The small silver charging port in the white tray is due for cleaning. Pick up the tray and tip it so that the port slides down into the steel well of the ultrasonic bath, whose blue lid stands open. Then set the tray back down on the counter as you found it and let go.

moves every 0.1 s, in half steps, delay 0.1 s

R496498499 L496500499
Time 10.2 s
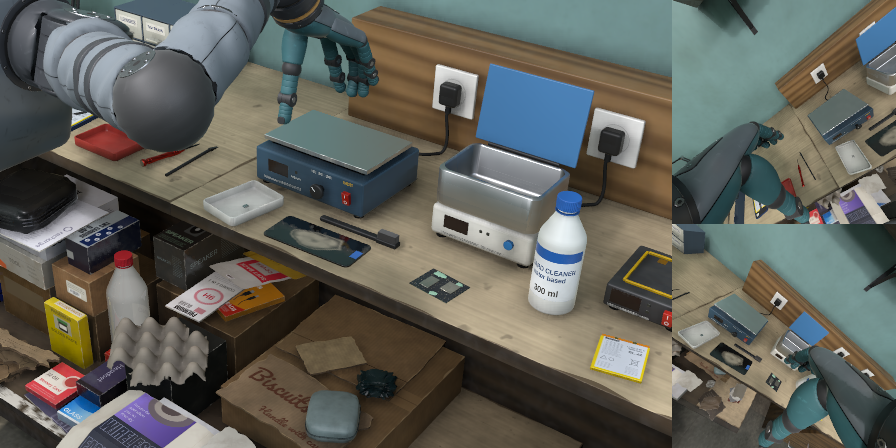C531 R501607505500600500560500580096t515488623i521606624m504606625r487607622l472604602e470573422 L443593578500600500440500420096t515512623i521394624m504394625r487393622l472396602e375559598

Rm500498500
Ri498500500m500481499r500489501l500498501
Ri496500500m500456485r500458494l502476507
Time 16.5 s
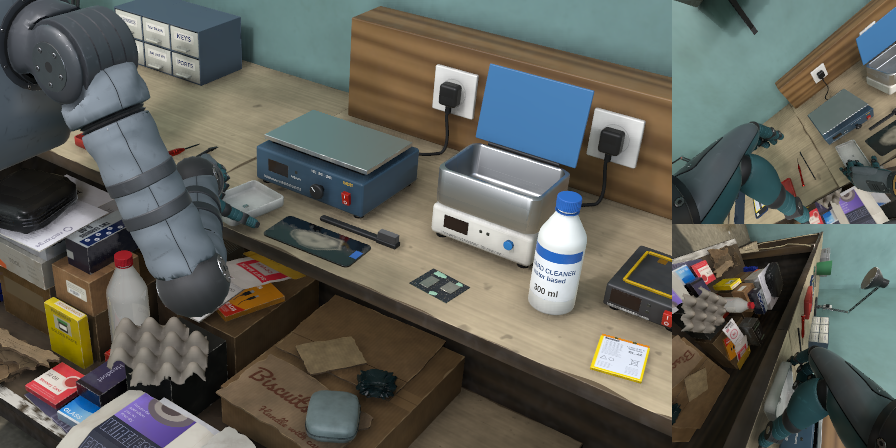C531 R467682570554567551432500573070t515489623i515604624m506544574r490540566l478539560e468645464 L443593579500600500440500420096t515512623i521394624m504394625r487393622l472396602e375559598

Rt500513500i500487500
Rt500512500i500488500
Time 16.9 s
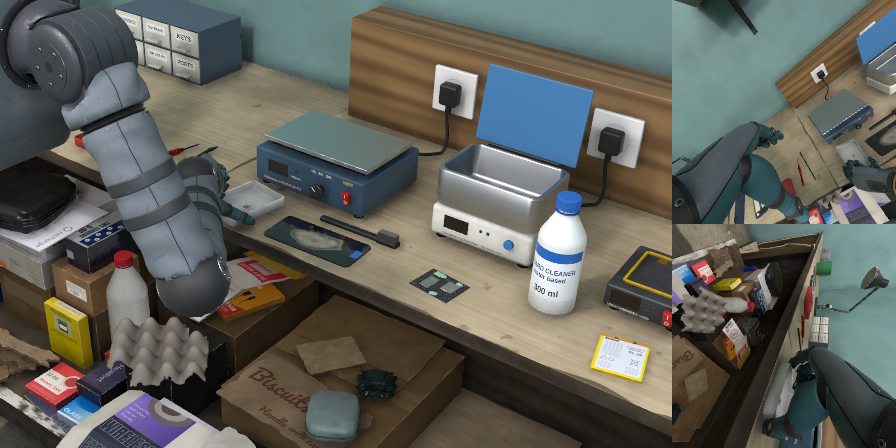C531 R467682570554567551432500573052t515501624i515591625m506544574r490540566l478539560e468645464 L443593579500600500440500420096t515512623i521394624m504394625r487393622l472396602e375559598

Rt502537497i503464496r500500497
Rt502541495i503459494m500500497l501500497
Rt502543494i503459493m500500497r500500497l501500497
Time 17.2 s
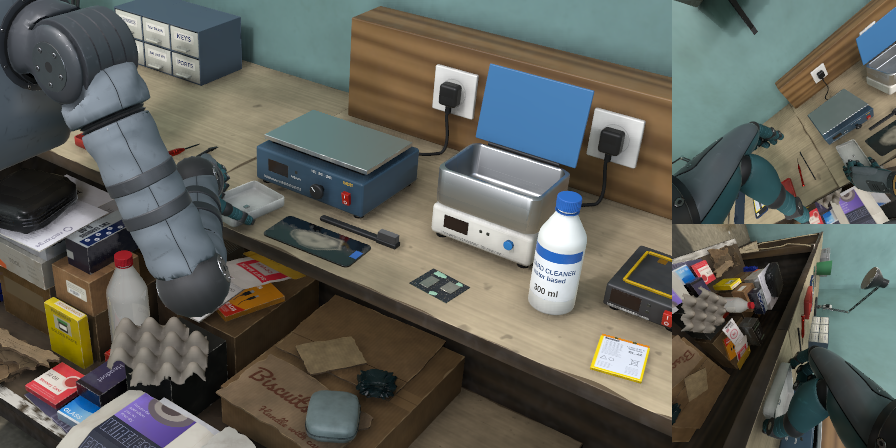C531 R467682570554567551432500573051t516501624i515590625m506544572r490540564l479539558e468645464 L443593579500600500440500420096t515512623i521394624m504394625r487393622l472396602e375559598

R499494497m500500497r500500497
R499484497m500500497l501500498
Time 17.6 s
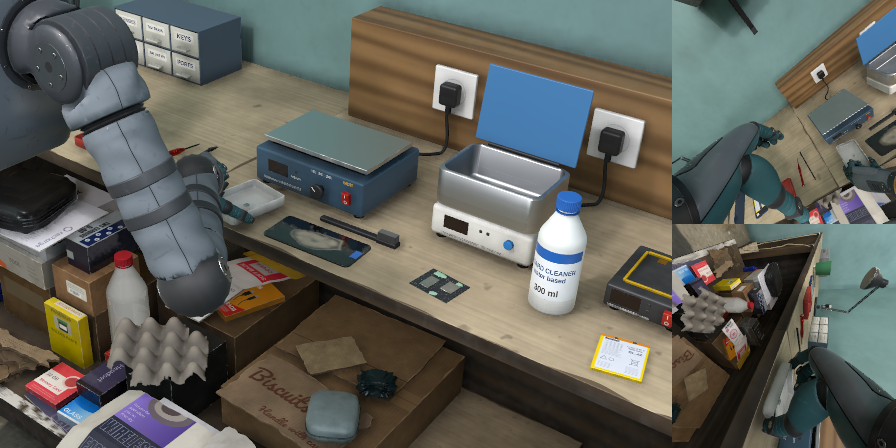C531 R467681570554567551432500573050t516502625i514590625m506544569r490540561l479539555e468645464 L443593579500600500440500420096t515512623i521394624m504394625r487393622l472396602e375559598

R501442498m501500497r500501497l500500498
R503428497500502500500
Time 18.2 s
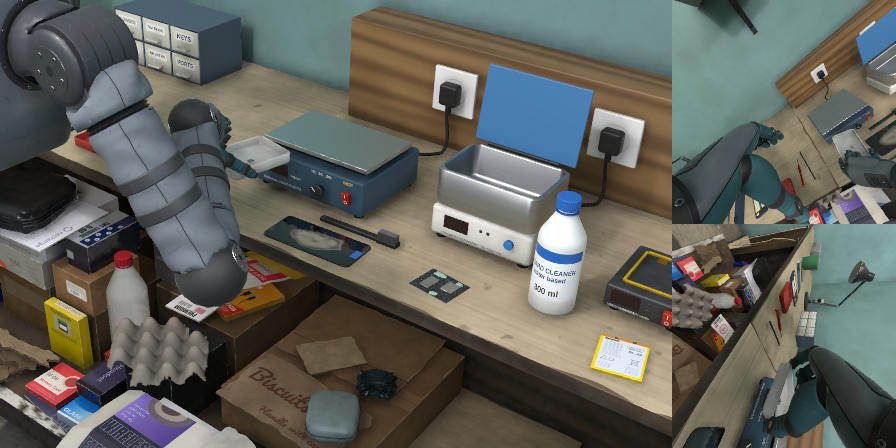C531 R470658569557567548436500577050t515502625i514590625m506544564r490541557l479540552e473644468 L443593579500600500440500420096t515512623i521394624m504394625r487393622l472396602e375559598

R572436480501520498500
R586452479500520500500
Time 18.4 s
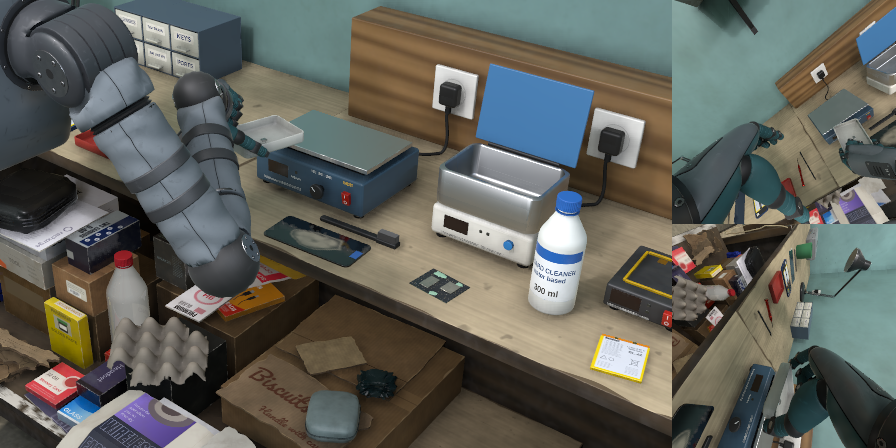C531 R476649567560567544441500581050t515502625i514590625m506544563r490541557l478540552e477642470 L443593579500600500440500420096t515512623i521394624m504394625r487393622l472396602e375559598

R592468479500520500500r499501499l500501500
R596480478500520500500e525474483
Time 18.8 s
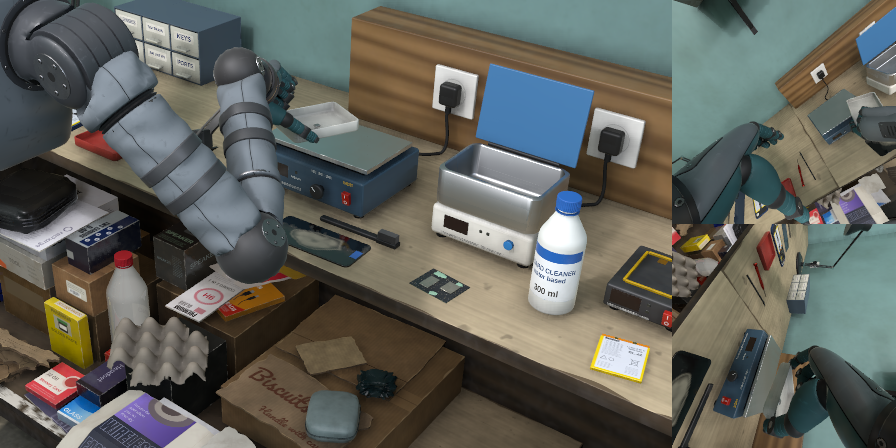C531 R497641562566567534454500589051t515502625i514590625m506545563r490542556l478542551e484635467 L443593578500600500440500420096t515512623i521394624m504394625r487393622l472396602e375559598

R597498482501520498500
R598500485501520498500
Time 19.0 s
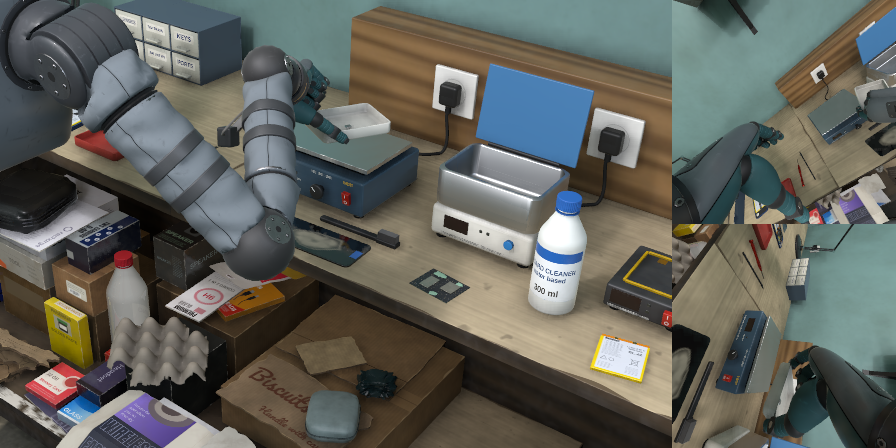C531 R509641560568567529461500592051t515502625i514590625m506545563r490543556l478542551e486633465 L443593578500600500440500420096t515512623i521394624m504394625r487393622l472396602e375559598

R595502488501518498500
R588506490500516500500
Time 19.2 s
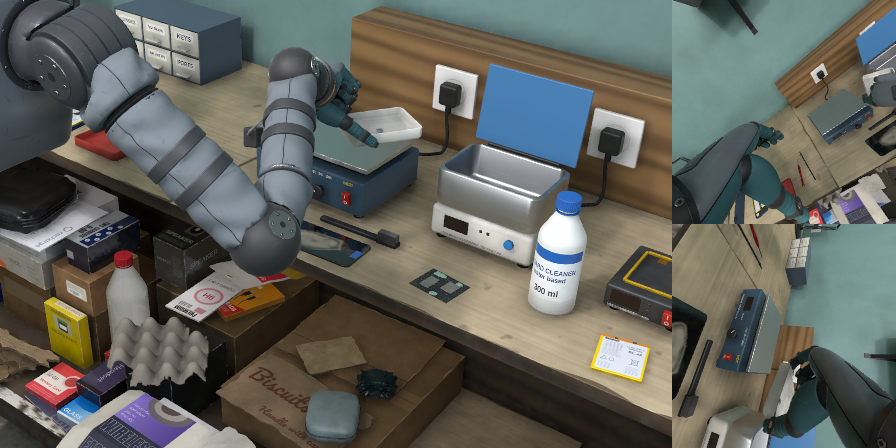C531 R520641558570567524468500595051t515502625i514590625m506545563r490543556l478542551e488631464 L443593578500600500440500420096t515512623i521394624m504394625r487393622l472396602e375559598

R575506492498512499500
R561506495499508497500
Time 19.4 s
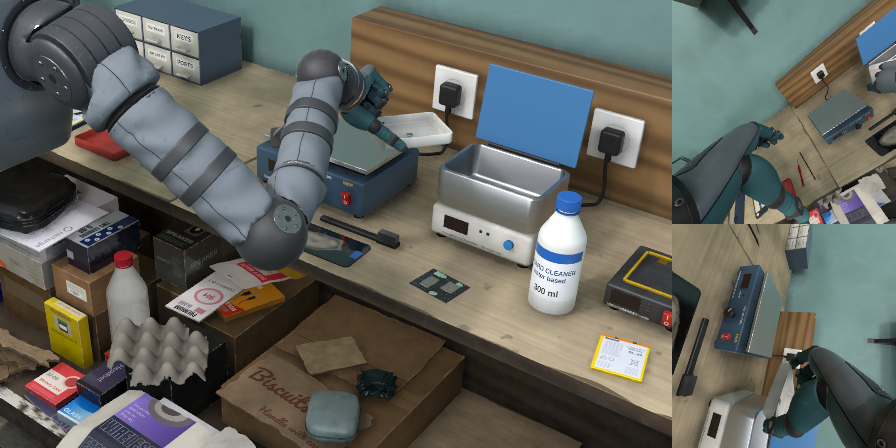C531 R531642557571567520474499597051t515502625i514590625m506545563r490543556l478542551e489629465 L443593578500600500440500420096t515512623i521394624m504394625r487393622l472396602e375559598

R545506498501504498500
R530504500
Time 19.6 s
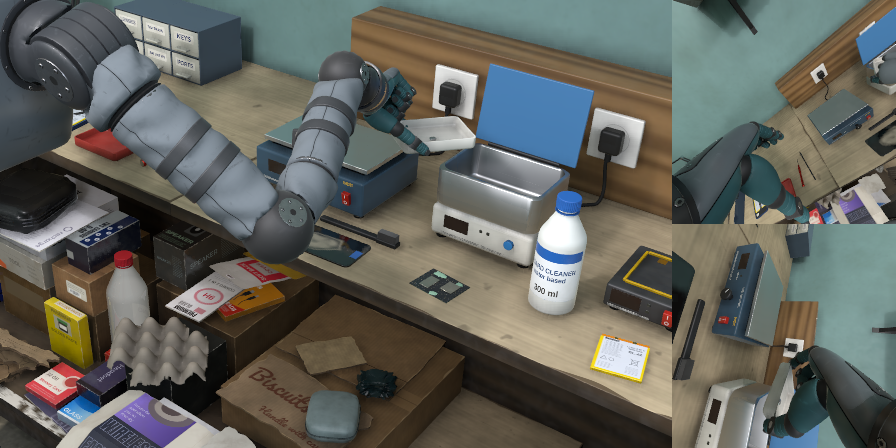C531 R538642557572567517477500597051t515502625i514590625m506545563r490543556l478542551e491628466 L443593578500600500440500420096t515512623i521394624m504394625r487393622l472396602e375559598

R517502499
R506500500
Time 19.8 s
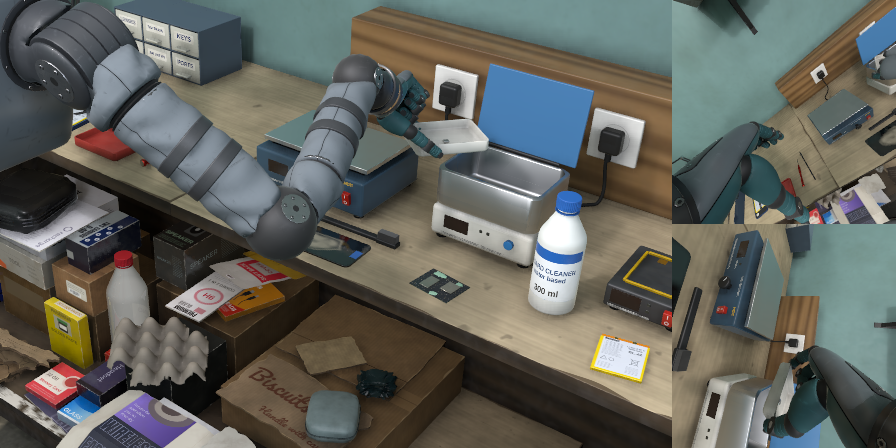C531 R542643557572567517478500597051t515502625i514590625m506545563r490543556l478542551e491627467 L443593578500600500440500420096t515512623i521394624m504394625r487393622l472396602e375559598

hold
hold
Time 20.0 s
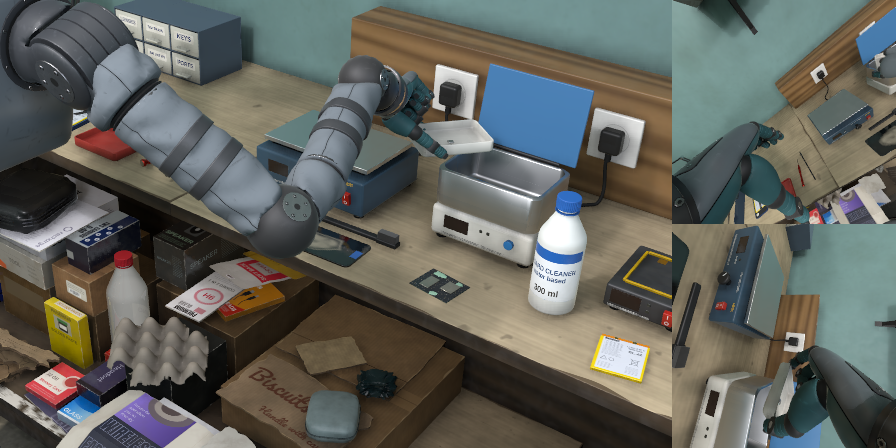C531 R543643557572567517477500597051t515502625i514590625m506545563r490543556l478542551e492627467 L443593578500600500440500420096t515512623i521394624m504394625r487393622l472396602e375559598

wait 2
R494498500
hold
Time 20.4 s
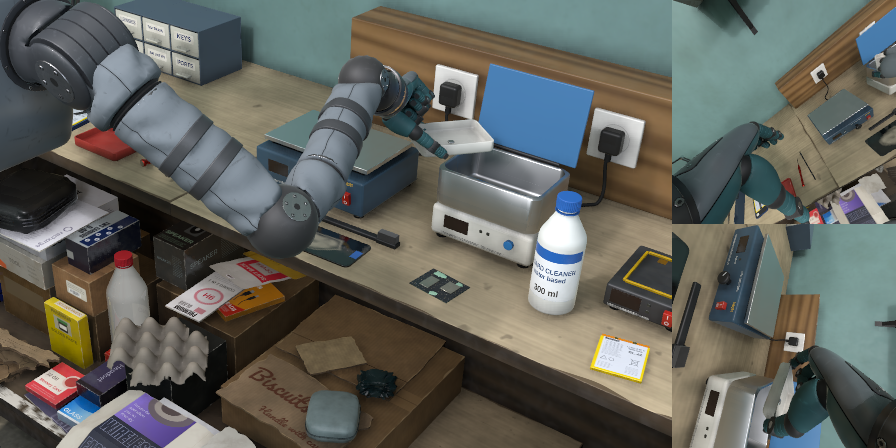C531 R543643557572567517477500597051t515502625i514590625m506545563r490543556l478542551e492627467 L443593578500600500440500420096t515512623i521394624m504394625r487393622l472396602e375559598

hold
hold
R497496501502504505500
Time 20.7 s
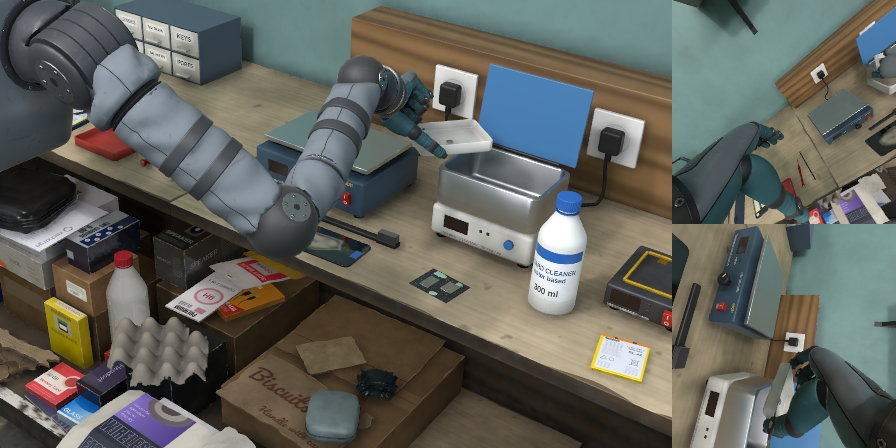C531 R543643557572567517477500597051t515502625i514590625m506545563r490543556l478542551e492627467 L443593578500600500440500420096t515512623i521394624m504394625r487393622l472396602e375559598

R499492504507506511500
R500486506511510517500
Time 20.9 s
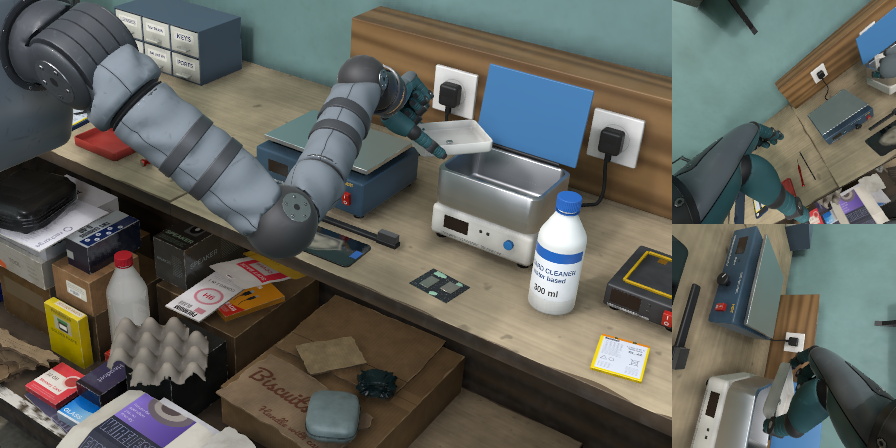C531 R543643557571568516479499598051t515502625i514590625m506545563r490543556l478542551e492627467 L443593578500600500440500420096t515512623i521394624m504394625r487393622l472396602e375559598

R501482509516514520500
R505482510518516523500
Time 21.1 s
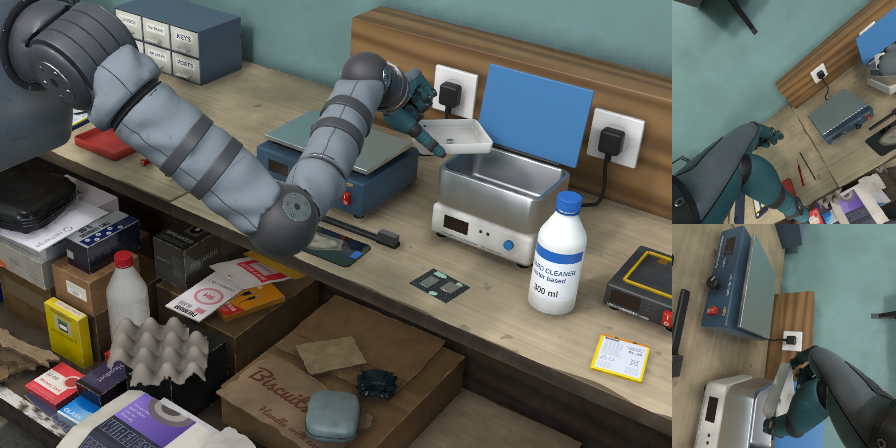C531 R543642558568572517482494598051t515502625i514590625m506545563r490543556l478542551e492628469 L443593578500600500440500420096t515512623i521394624m504394625r487393622l472396602e375559598

R508482509519516525500
R508482507521516526500
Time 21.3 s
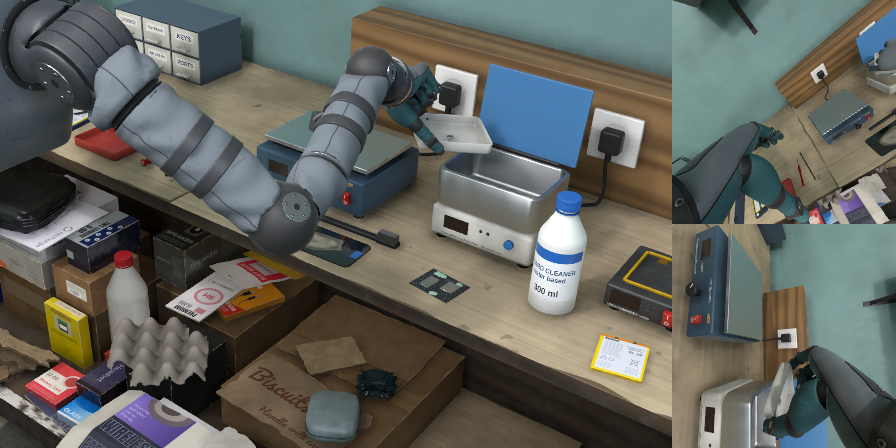C531 R544641559562576518490486598051t515502625i514590625m506545563r490543556l478542551e492628471 L443593578500600500440500420096t515512623i521394624m504394625r487393622l472396602e375559598

R509484505521518524500
R509482505521518524500e493512525
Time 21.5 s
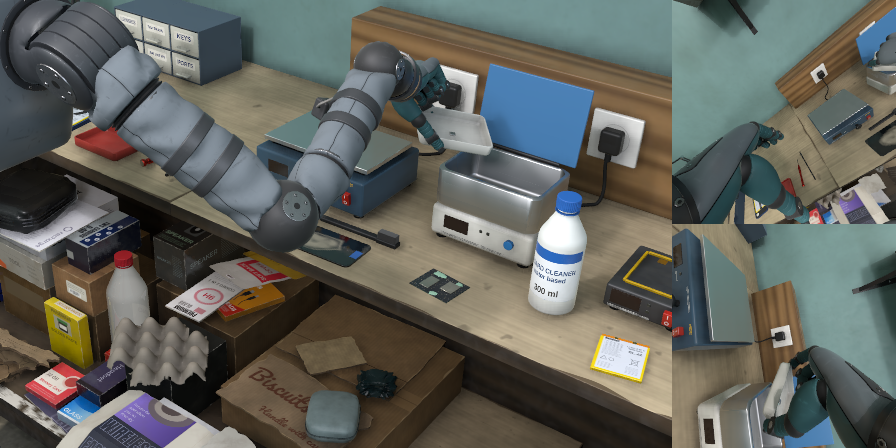C531 R545639560555581520498477597051t515502625i514590625m506545563r490543556l478542551e492629473 L443593578500600500440500420096t515512623i521394624m504394625r487393622l472396602e375559598

R511482506521518524500
R513484505522518522500t501542494r500501500
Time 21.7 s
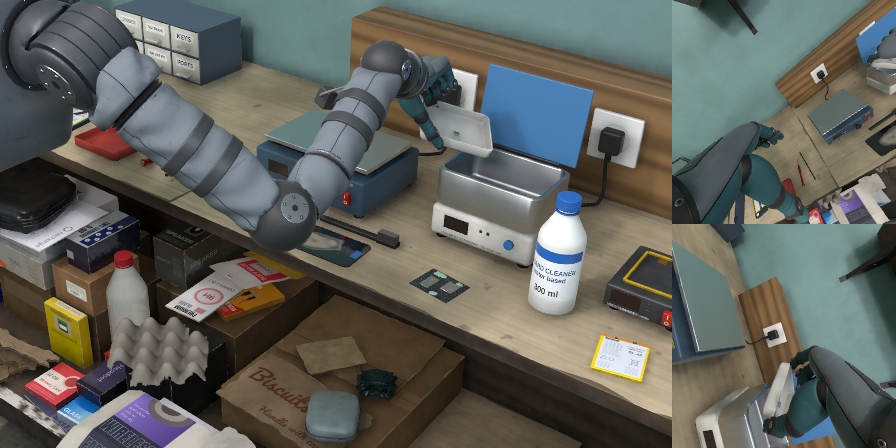C531 R546637561548584523507470595051t515502625i514590625m506545563r490543556l478542551e491630475 L443593578500600500440500420096t515512623i521394624m504394625r487393622l472396602e375559598

R515486501522518522500
R515486499523520520500
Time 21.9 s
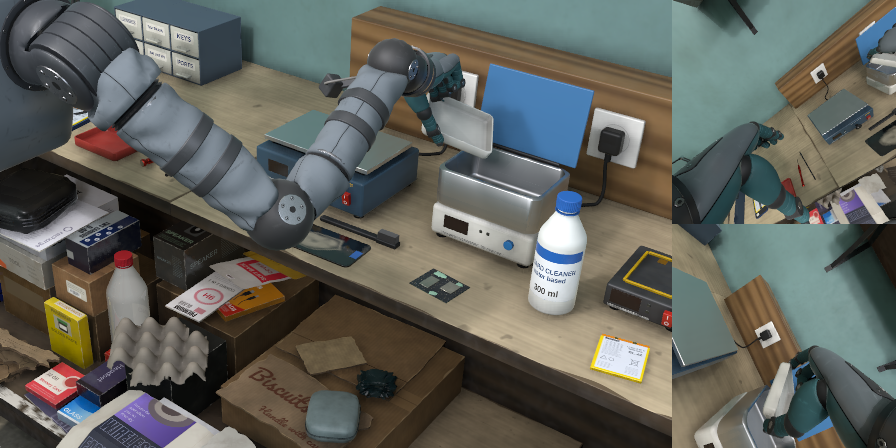C531 R547636562542586527517463591051t515502625i514590625m506545563r490543556l478542551e490631477 L443593578500600500440500420096t515512623i521394624m504394625r487393622l472396602e375559598

R516486497523520520500
R514488496523518520500
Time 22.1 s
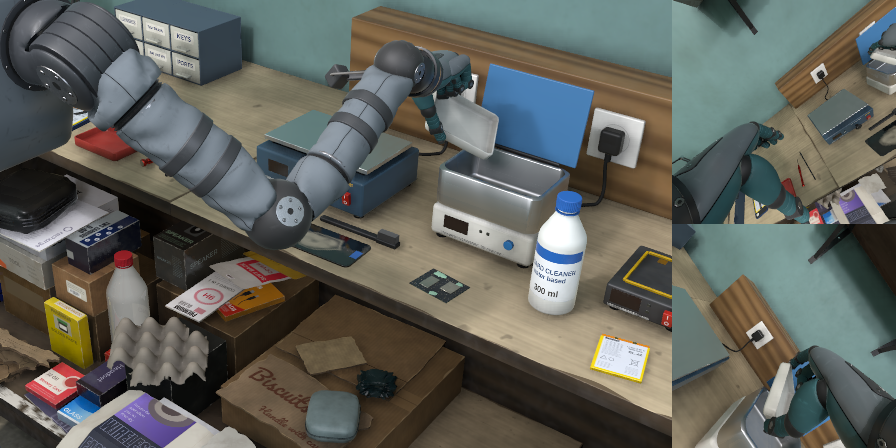C531 R549635562537587532527457586051t514502625i514590625m506545563r490543556l478542551e490632479 L443593578500600500440500420096t515512623i521394624m504394625r487393622l472396602e375559598

R515490494523518520500
R517492493523518520500
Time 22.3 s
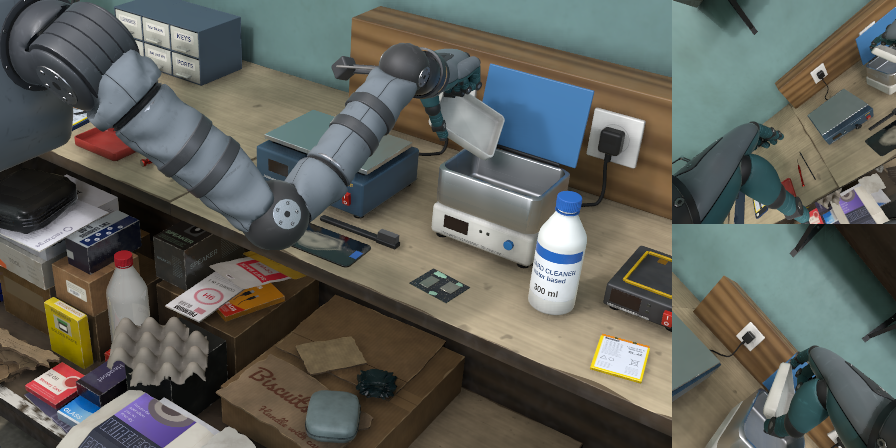C531 R551633562532587537537452580050t514502625i514590625m506545563r490543556l478542551e489633480 L443593578500600500440500420096t515512623i521394624m504394625r487393622l472396602e375559598

R518492491525520521500
R518492489525520521500
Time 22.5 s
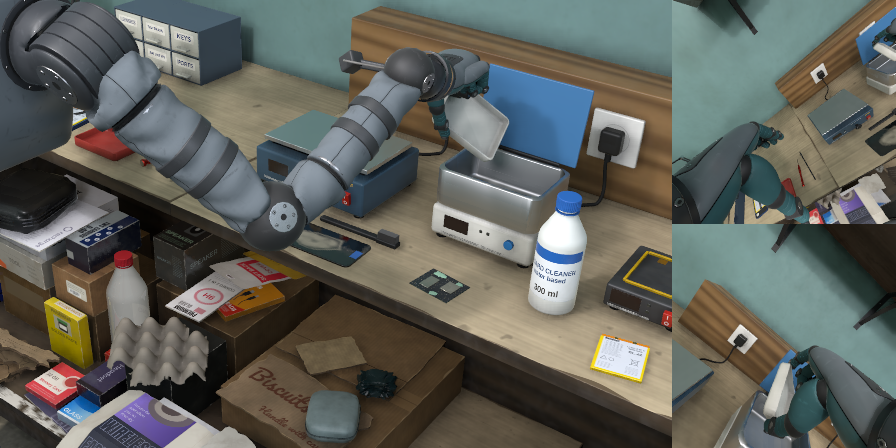C531 R553633561528586543546449573050t514502625i514590625m506545563r490543556l478542551e488634481 L443593578500600500440500420096t515512623i521394624m504394625r487393622l472396602e375559598

R517494489523518520500
R519496487523518519500
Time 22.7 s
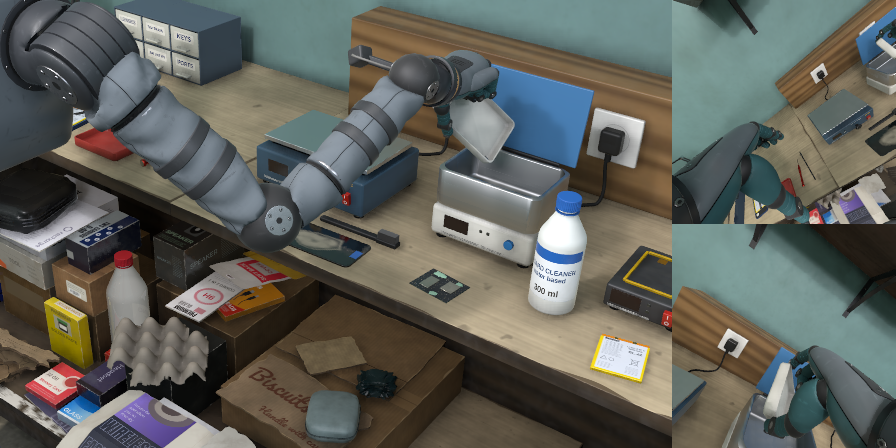C531 R555632561524584549556447563050t514502625i514590625m506545563r490543556l478542551e487635482 L443593578500600500440500420096t515512623i521394624m504394625r487393622l472396602e375559598

R519498487526518517500
R517500487526520517500
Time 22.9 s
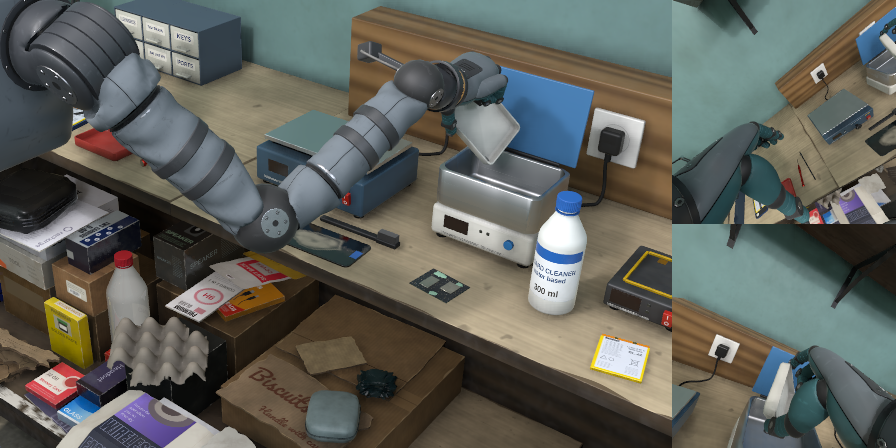C531 R558631559521581555564446554050t514502625i514590625m506545563r490543556l478542551e486636483 L443593578500600500440500420096t515512623i521394624m504394625r487393622l472396602e375559598

R517502487526520517500
R517504487529518514500
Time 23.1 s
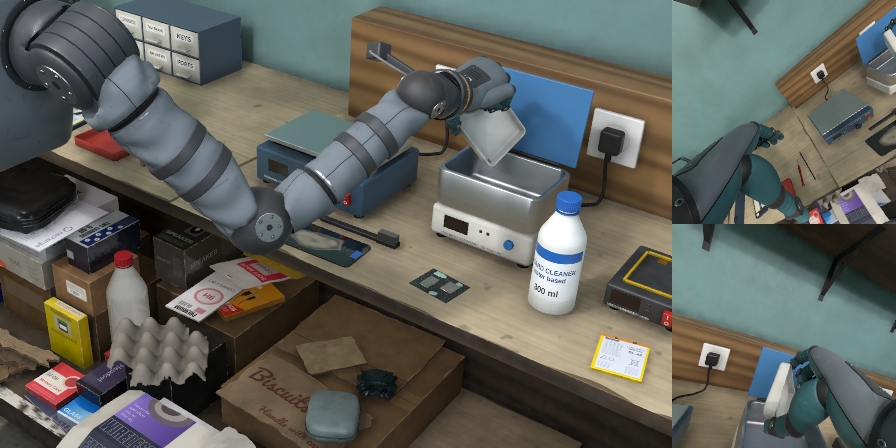C531 R560631558520576562572446544050t514502624i514590625m506545563r490543556l478542551e484637484 L443593578500600500440500420096t515512623i521394624m504394625r487393622l472396602e375559598

R515506486529520514500
R513508487527520513500
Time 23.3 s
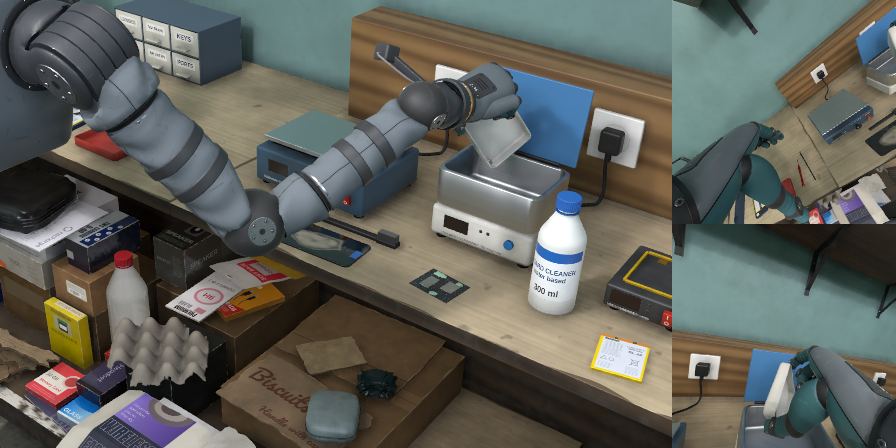C531 R562632557520570568578446532050t514502624i514590625m506545563r490543556l478542551e482639486 L443593578500600500440500420096t515512623i521394624m504394625r487393622l472396602e375559598

R513510487528520510500
R511514487528520510500
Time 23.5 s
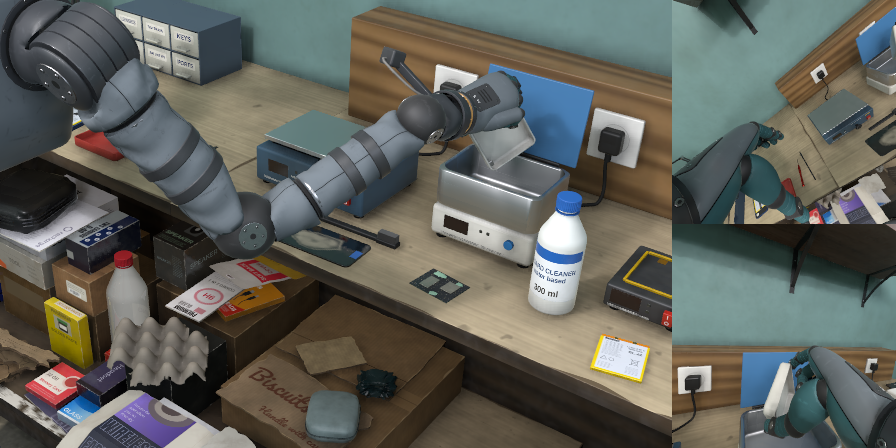C531 R564633556522564574583448520050t514502624i514590625m506545563r490543556l478542551e479641488 L443593578500600500440500420096t515512623i521394624m504394625r487393622l472396602e375559598

R510514489528520510500
R508514488529520508500
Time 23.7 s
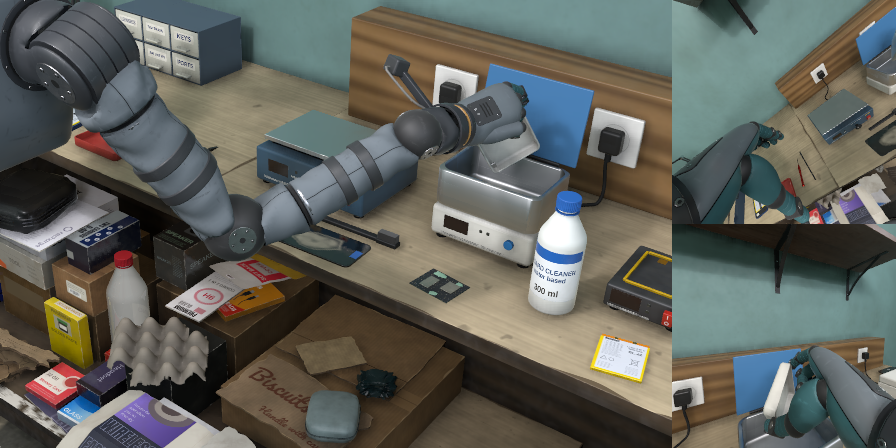C531 R566634555525556579586450508050t514502624i514590625m506545563r490543556l478542551e476643489 L443593578500600500440500420096t515512623i521394624m504394625r487393622l472396602e375559598

R506516487530520506500
R504514489528518503500
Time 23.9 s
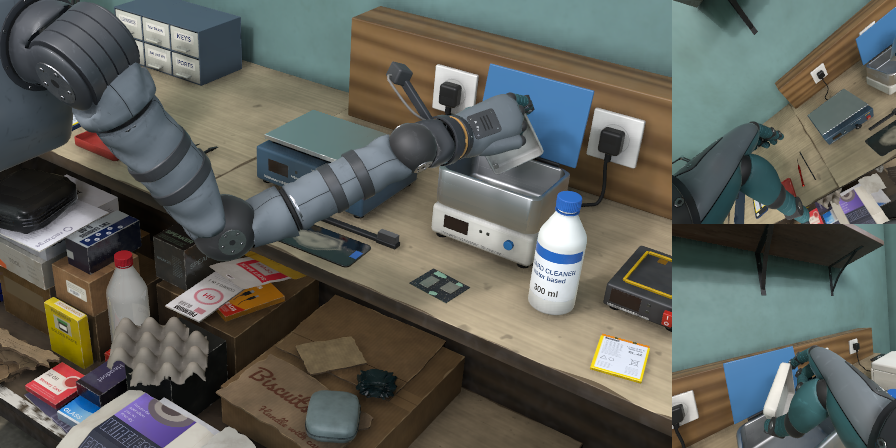C531 R568635554530548583588453496050t514502624i514590625m506545563r490543556l478542551e473644492 L443593578500600500440500420096t515512623i521394624m504394625r487393622l472396602e375559598

R501512490527516503500e484506503
R501512490522514503500t504542494e488506498
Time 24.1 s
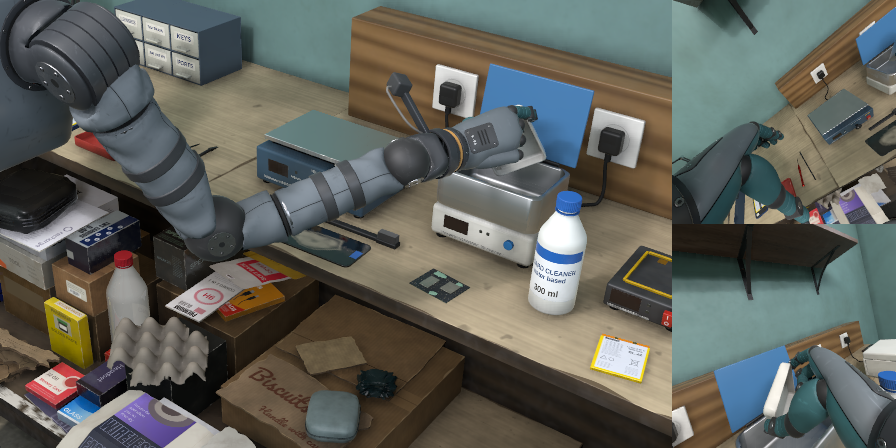C531 R569637553535539585588455484050t513502624i514590625m506545563r490543556l478542551e470646493 L443593578500600500440500420096t515512623i521394624m504394625r487393622l472396602e375559598

R499510491520512503500
R496508492518508502500
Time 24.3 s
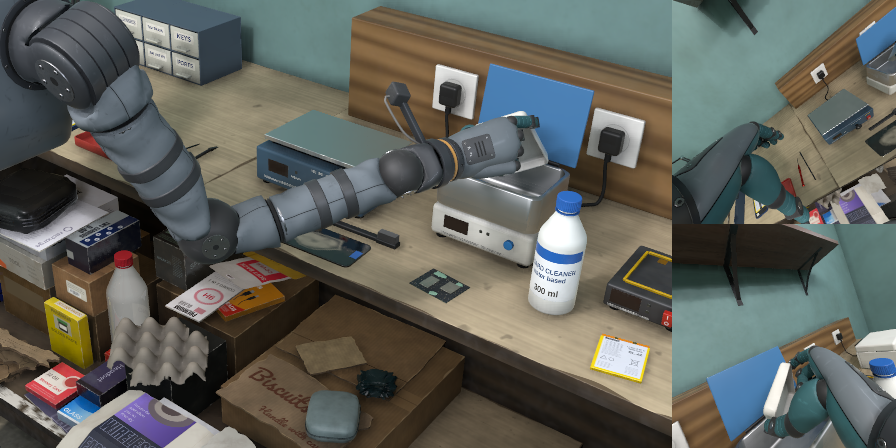C531 R569638552539532586588458475050t514502624i514590625m506545563r490543556l478542551e468647493 L443593578500600500440500420096t515512623i521394624m504394625r487393622l472396602e375559598

R496506494515506501500
R498502495511506499500
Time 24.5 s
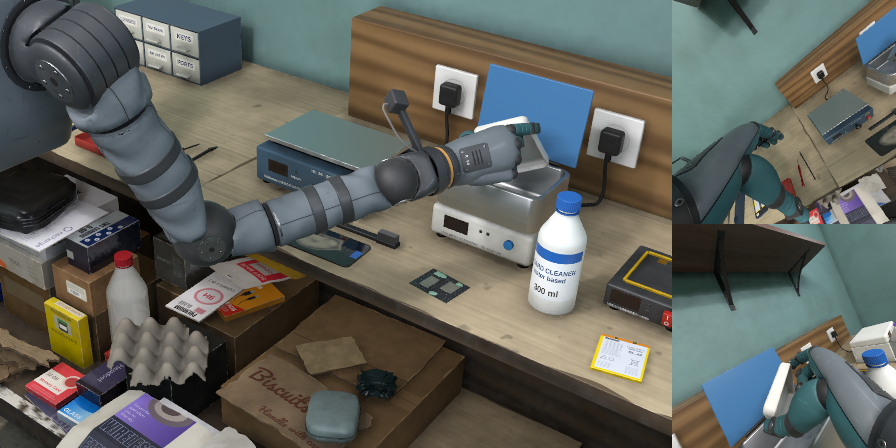C531 R569639551542526587587461470051t514502625i514590625m506545563r490543556l478542551e467647492 L443593578500600500440500420096t515512623i521394624m504394625r487393622l472396602e375559598

R498502495509504499500
hold
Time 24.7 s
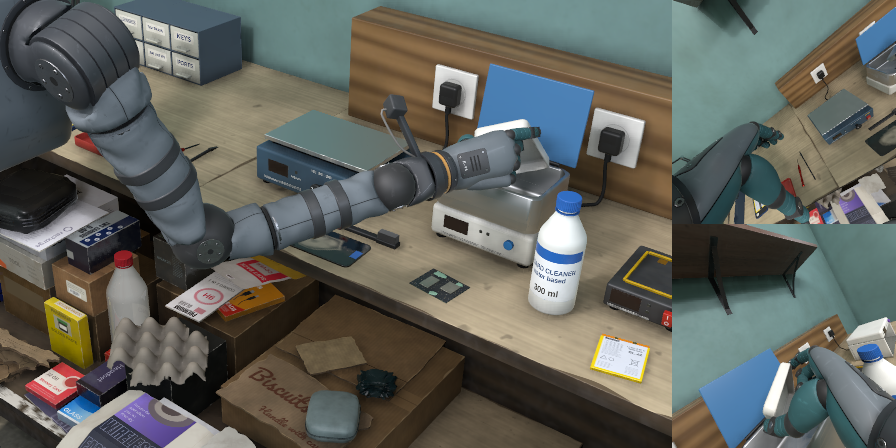C531 R570639550544522587586463466051t514502625i514590625m506545563r490543556l478542551e466648492 L443593578500600500440500420096t515512623i521394624m504394625r487393622l472396602e375559598

hold
R498496499500500500500
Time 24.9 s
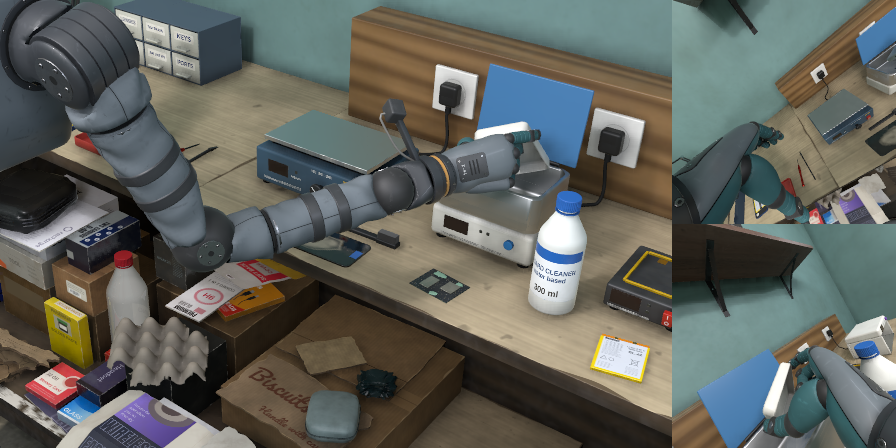C531 R570640550545520587586463464051t514502625i514590625m506545563r490543556l478542551e467648490 L443593578500600500440500420096t515512623i521394624m504394625r487393622l472396602e375559598

hold
R496494501
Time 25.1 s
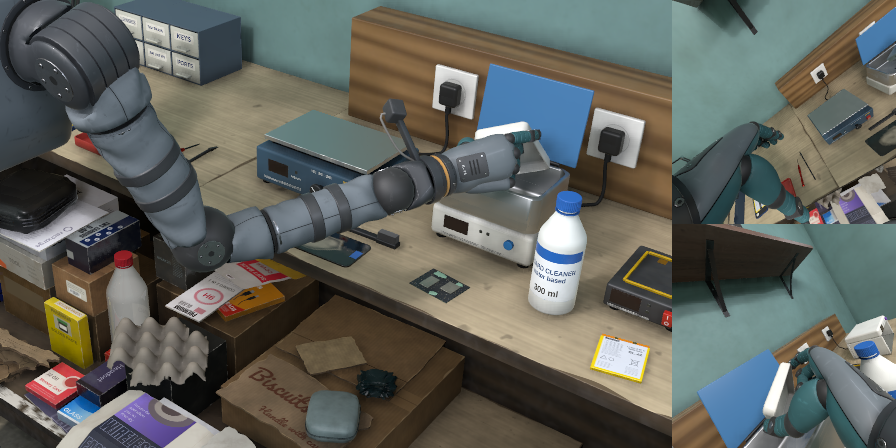C531 R570640550545520587586464464051t514502625i514590625m506545563r490543556l478542551e467648491 L443593578500600500440500420096t515512623i521394624m504394625r487393622l472396602e375559598

R491480497
R482466492497498497500
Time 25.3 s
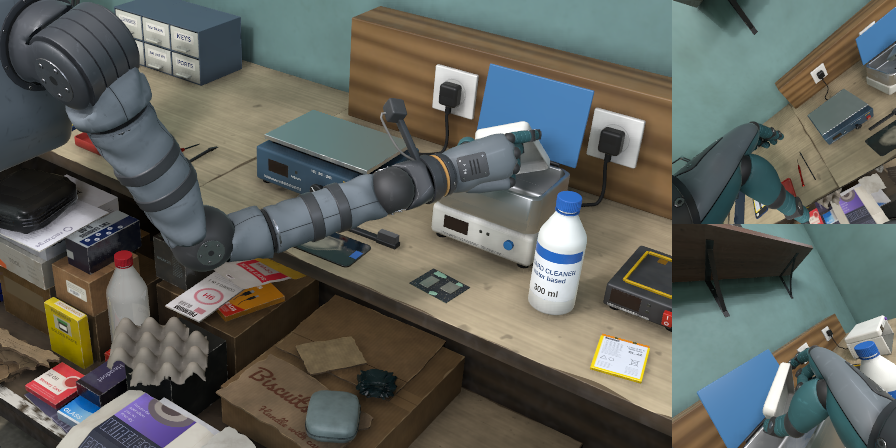C531 R570640550545520587586464464051t514502625i514590625m506545563r490543556l478542551e467648491 L443593578500600500440500420096t515512623i521394624m504394625r487393622l472396602e375559598

R461456491492494491500
R446452490487490483500
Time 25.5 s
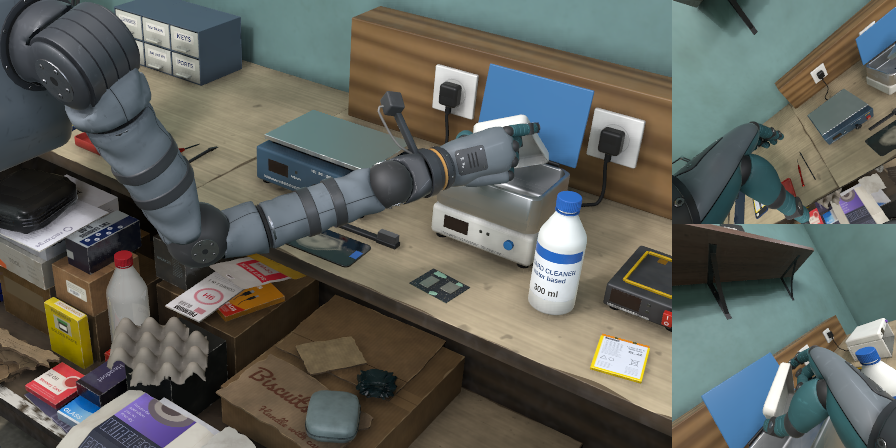C531 R568636549544520587586462465051t514502625i514590625m506545563r490543556l478542551e464648494 L443593578500600500440500420096t515512623i521394624m504394625r487393622l472396602e375559598

R441460494482488477500
R441472501481486476500
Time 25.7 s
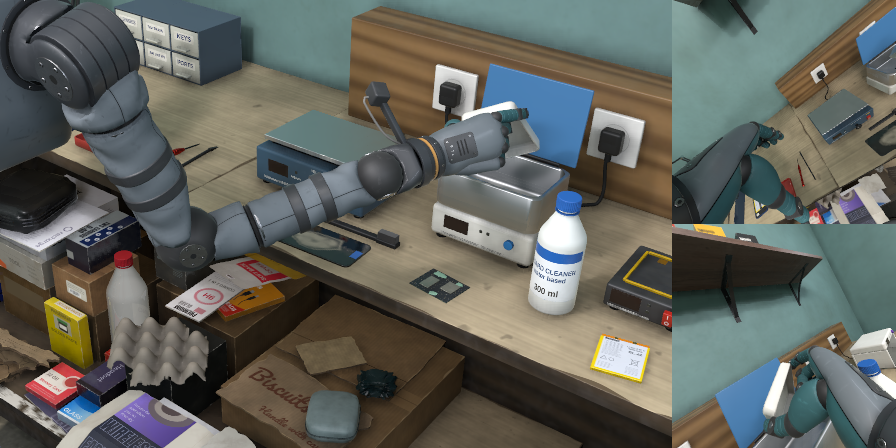C531 R562631548542522588585456470051t514502625i514590625m506545563r490543556l478542551e461650492 L443593579500600500440500420096t515512623i521394624m504394625r487393622l472396602e375559598

R444482504479484476500
R445488507479484474500
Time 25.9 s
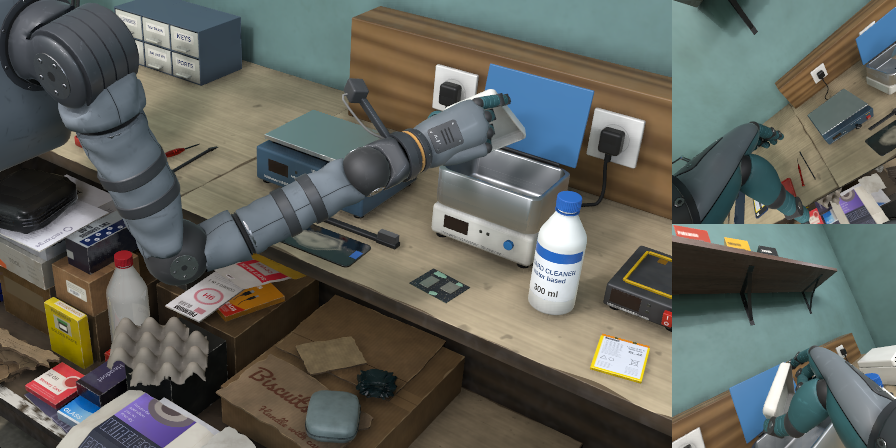C531 R556628548540525588581446478051t514502625i514590625m506545563r490543556l478542551e459651486 L443593578500600500440500420096t515512623i521394624m504394625r487393622l472396602e375559598

R445492507479484474500
R445494507479482474500
